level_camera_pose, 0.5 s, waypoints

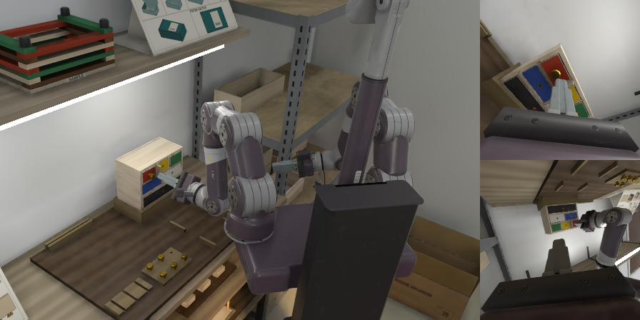R 190 831 1364, -97 26 5, -6 -1 -100, 0. L -182 855 1294, -83 0 56, 34 -79 51, 0. Base. Camera 1042, 4 51 86, 100 -8 0
R548708591403526505494499400000 L454714574417500556534421551000 B500500500

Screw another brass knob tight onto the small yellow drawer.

L456714577417500556516404524000
